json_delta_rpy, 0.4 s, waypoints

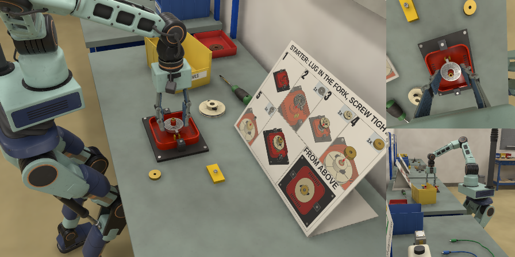R 276 -342 55, 0 0 -100, -96 28 0, 57. Base. Camera -156 -1090 729, 43 65 -63, 83 -55 0

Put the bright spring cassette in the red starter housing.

{"arm": {"position": {"x": 0.0, "y": 0.0, "z": -5.0}, "rotation": {"roll": 0.4, "pitch": 0.1, "yaw": 0.1}, "grip": 0.36}, "base": {"forward": -0.1, "left": 0.1, "turn_left": 0.0}}
